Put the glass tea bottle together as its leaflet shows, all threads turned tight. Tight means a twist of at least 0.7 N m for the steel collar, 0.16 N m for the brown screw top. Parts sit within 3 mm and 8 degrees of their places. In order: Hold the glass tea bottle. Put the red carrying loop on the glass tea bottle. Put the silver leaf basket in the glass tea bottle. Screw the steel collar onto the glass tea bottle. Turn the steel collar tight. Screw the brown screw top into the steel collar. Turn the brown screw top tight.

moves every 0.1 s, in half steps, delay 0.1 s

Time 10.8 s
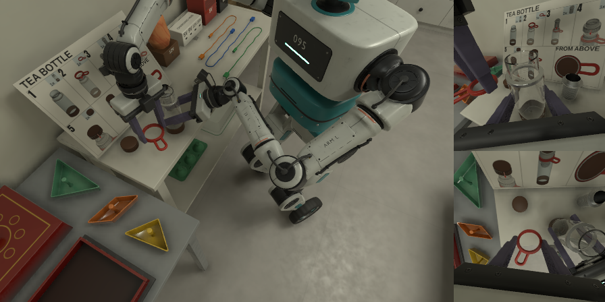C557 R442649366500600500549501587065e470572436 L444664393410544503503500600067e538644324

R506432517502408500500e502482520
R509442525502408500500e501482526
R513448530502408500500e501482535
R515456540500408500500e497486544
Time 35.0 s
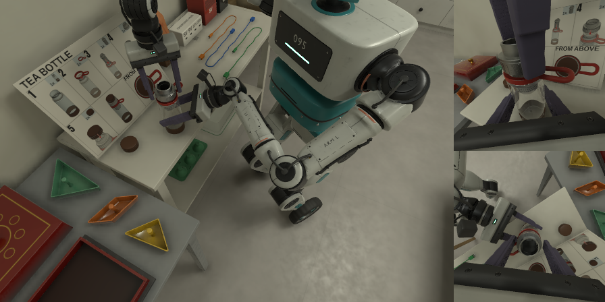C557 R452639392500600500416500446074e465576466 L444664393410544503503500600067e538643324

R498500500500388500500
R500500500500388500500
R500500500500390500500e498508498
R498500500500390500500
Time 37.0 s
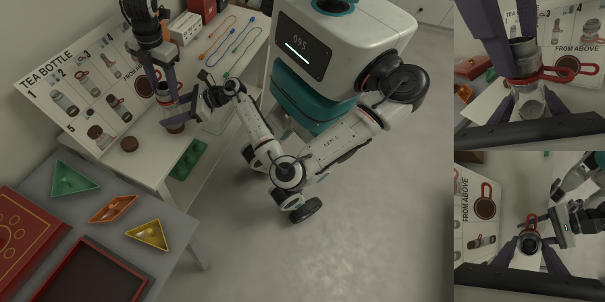C557 R452639392500600500575500434062e464581466 L444664393410544503504500600067e538644324

R500500500500610500500e504486501
R500500500500610500500
R500500500500610500500
R500500500500610500500e504486501
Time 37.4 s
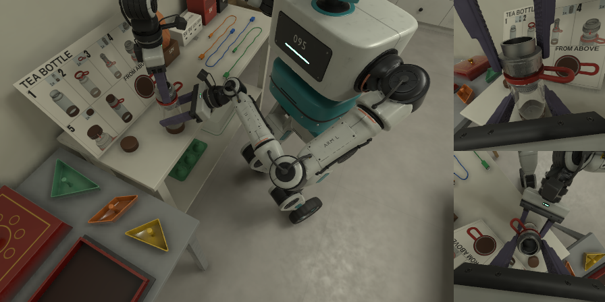C557 R452639392500600500502500400062e464579466 L444664393410544503504500600067e538644324

R500500500500610500500
R500502500500610500500
R500502500500610500500e506484499
R500500500500610502500
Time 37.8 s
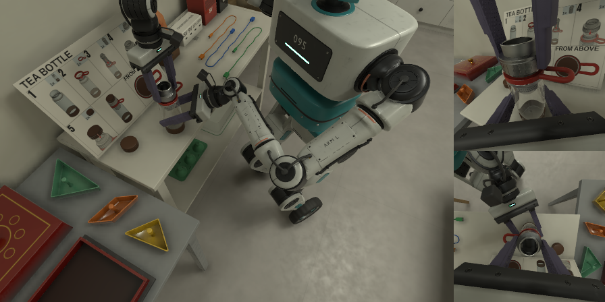C557 R452639392500600500427500432062e465575466 L444664393410544503504500600067e538644324

R500502500500610502500
R500502500500610500500e506482499
R500502500500610500500
R500502500500612500500
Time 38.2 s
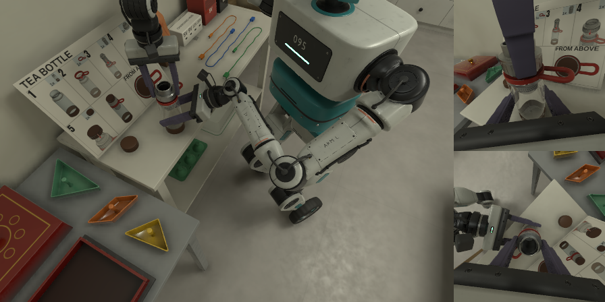C557 R452639392500600500400500509062e467572466 L444664393410544503504500600067e538644324

R500502500500612500500e505486497
R500502500502610500500
R500502500502610500500e509480496
R500502500500610500500
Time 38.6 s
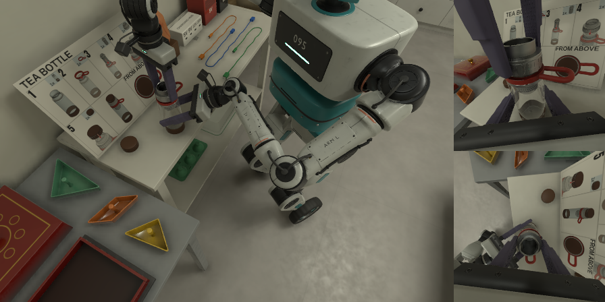C557 R452639392500600500441500580062e468569466 L444664393410544503504500600067e538644324

R500502500500610500500
R500502500502610500500e509478494
R500502500502610500500
R500502500500610500500
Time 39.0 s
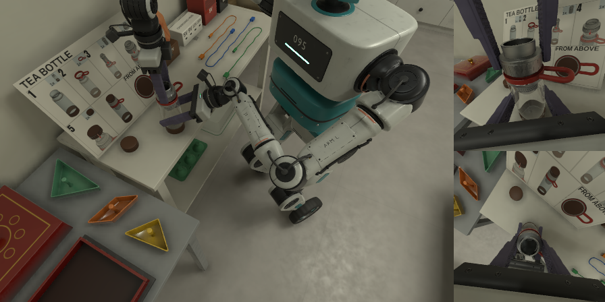C557 R452639392500600500520500598062e470564465 L444664393410544503504500600067e538643324

R500502500500610500500e513478493
R500502500500610500500
R500502500502610500500
R500502500500600500500e512478489
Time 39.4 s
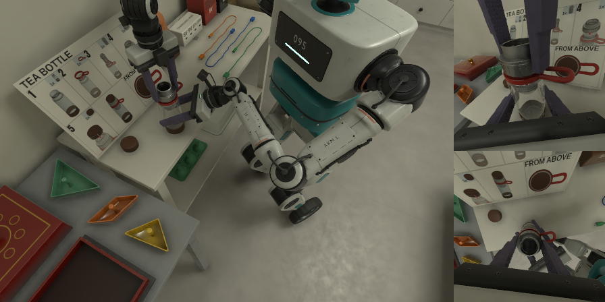C557 R452639392500600500586500550062e472560464 L444664393410544503504500600067e538644324

R500500500500584500500
R500500500500556500500
R500500500500524500500
hold
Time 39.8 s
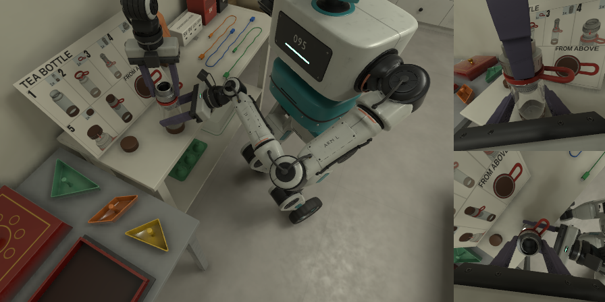C557 R452639392500600500600500499062e474557463 L444664393410544503504500600067e538644324

hold
R500500500500500500512
hold
hold
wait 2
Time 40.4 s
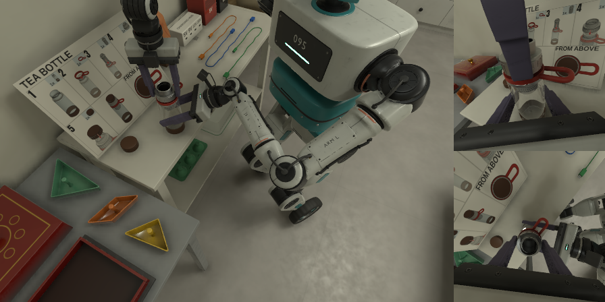C557 R452639392500600500600500499074e474557463 L444664393410544503504500600067e538644324

hold
R500500500500496500500
R500500500500476500500
R500502500500452500500
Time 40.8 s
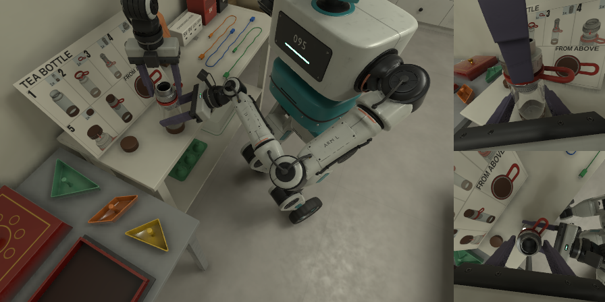C557 R452639392500600500600500506074e474558463 L444664393410544503504500600067e538644324

R500502500500430500500e492512502
R500500500500414500500
R500500500500408500500
R500500500502406500500e490518502
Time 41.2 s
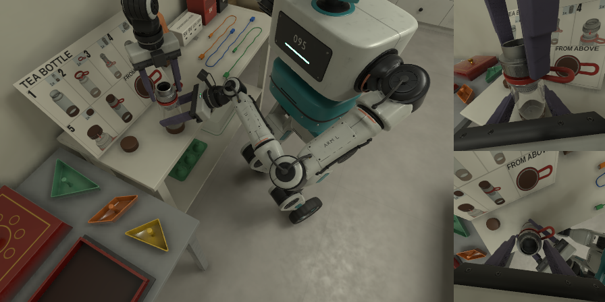C557 R452639392500600499578501563074e471562465 L444664393410544503504500600067e538644324

R500500500502406500500
R500500500500410500500
R498502500500422498500e493512504
R498500500500440500473
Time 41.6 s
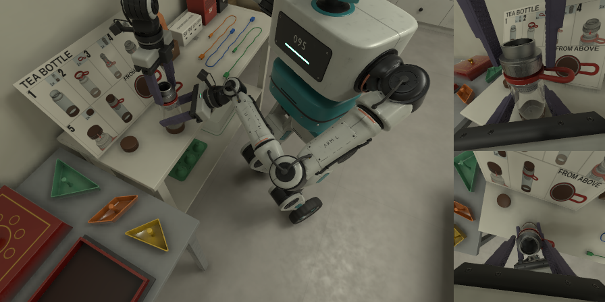C557 R452639393500600500522500598074e470565465 L444664393410544503504500600067e538644324

R500500498500468500500
R500500500500490500500
R500500500
hold
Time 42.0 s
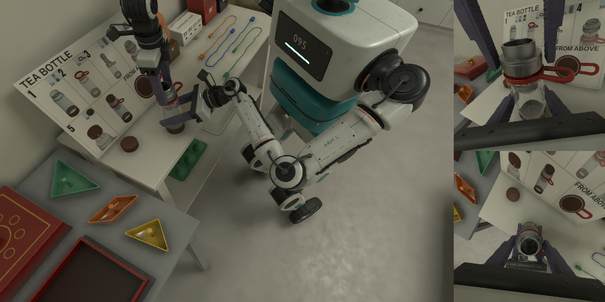C557 R452639392500600500507500600062e469566465 L444664393410544503504500600067e538643324

hold
R500500500500508500500
R500500500500544500500
R500500500500578500500
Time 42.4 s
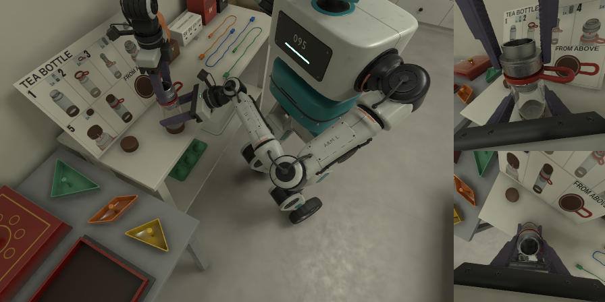C557 R452639392500600500522500598062e469565465 L444664393410544503504500600067e538643324

R500500500500580500500e509482494
R500500500500564500500
R500500500500552500500
R500500500500544500500
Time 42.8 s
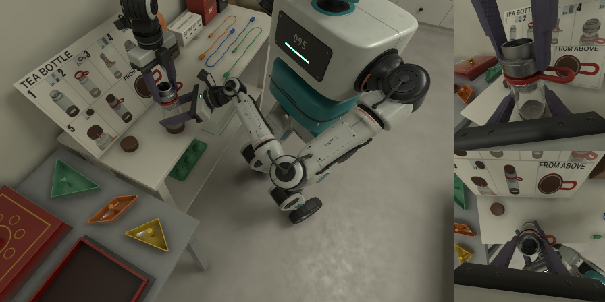C557 R452639392500600500567500575062e471562465 L444664393410544504504500600067e538643324

R500500500500538500500
R500500500500534500500
R500500500500522500500
hold
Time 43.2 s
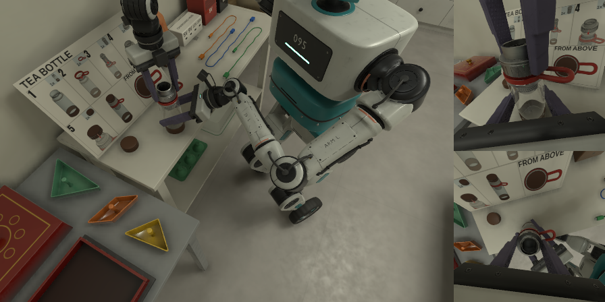C557 R452639392500600500581500559061e471562464 L444664393410544505505500600067e539643323

hold
R500500500500514500500
R500500500500522500500e507490496
R500500500500518500500
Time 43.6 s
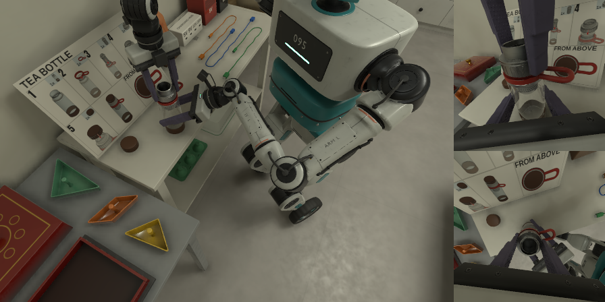C557 R452639392500600500584500555062e472561464 L444664393410544506506500600068e539643323

hold
L497500497
hold
R498500500500506500521
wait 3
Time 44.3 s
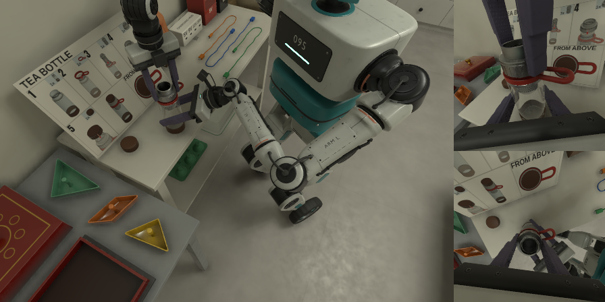C557 R452639392500600500585500553061e472561464 L445664393411544506506500600067e538643323

hold
hold
R502498500
R502486500
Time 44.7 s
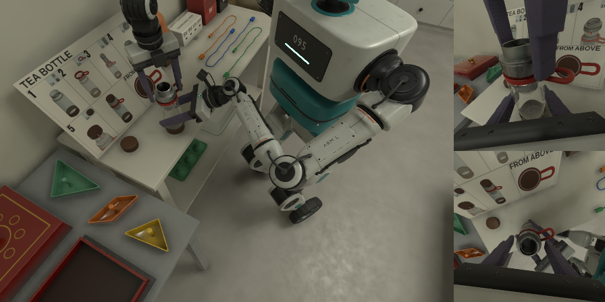C557 R452639392500600500586500551082e472560464 L444664393410544503503500600067e538644324

R500470500500496500500
R498452498500470500500
R498442498500442500500
R491442496500424500500e501496494
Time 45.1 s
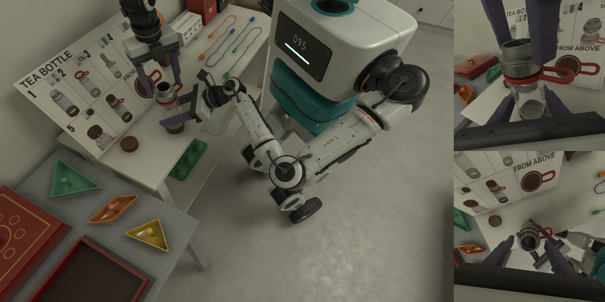C557 R452631392500600500577500564082e473559464 L444664393410544503503500600067e538644324

R484450493500414500496e499498486
R472470483502410500500e492510473
R458492476502410500500e486522462
R451512474500408500500e482528461
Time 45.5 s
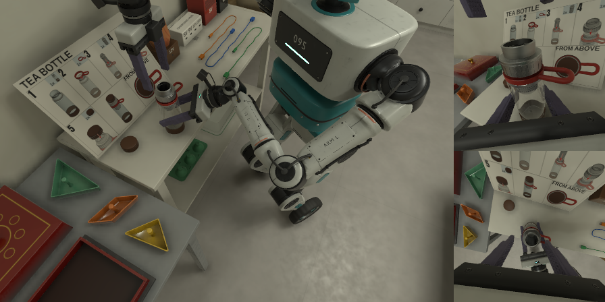C557 R447622390500600500522500597078e471561459 L444664393410544503503500600067e538643324

R452528475500408500500e482534465
R456538477500410502500e483538467
R458544476498410502500e485536468
R461548478498410500500e487536470
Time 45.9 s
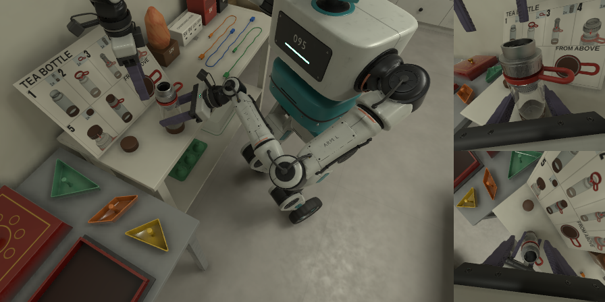C557 R437629384501600500455500589078e468569451 L444664393410544503503500600067e538643324

R461552480500408500500e489540470
R463554479500408502500e491538469
R463554481498410502500e491538469
R463554481498410502500e493540469
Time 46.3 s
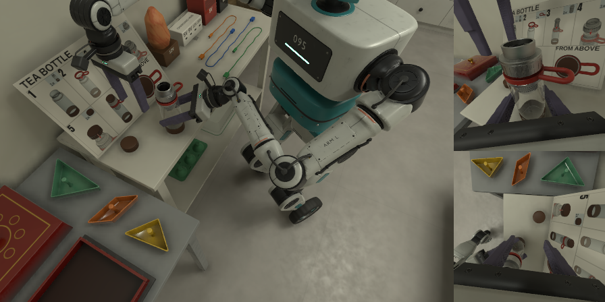C557 R428640379501600500408500539078e466578443 L444664393410544503503500600067e538644324

R463556479498408500500e498540464
R463554479500408500500
R463554481500410502500
R468556482498414502500
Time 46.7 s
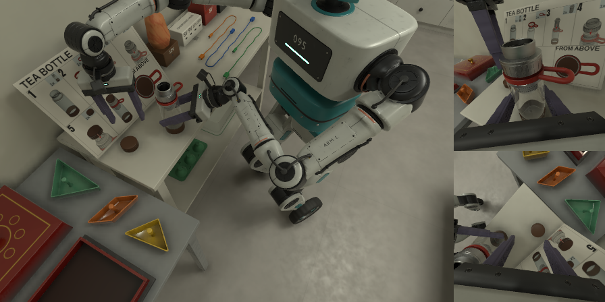C557 R420652375501600500404501471078e466588433 L444664393410544503503500600067e538643324

R472556485498424502500
R481548490500444502500
R493536495500466502500
R498518498498484502500
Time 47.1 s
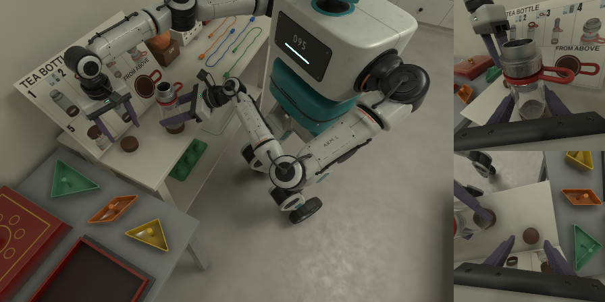C557 R416664372501600500430501429078e468596426 L444664393410544503503500600067e538643324

hold
R498500500500500500500
R500500500
hold
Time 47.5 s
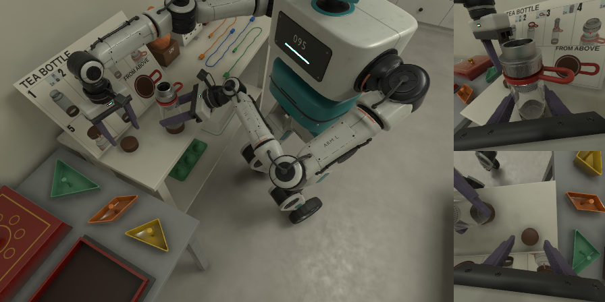C557 R415665373500600500433500426078e468596426 L444664393410544503503500600067e538643324

hold
hold
R500516500
R498532498
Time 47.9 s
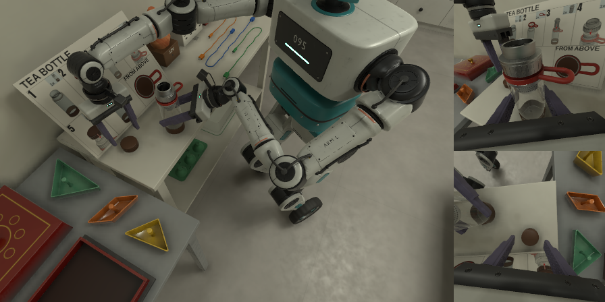C557 R415666372500600500433500426078e467597426 L444664393410544503503500600067e538643324

R498548498
R500552498
R500544500
R500528498
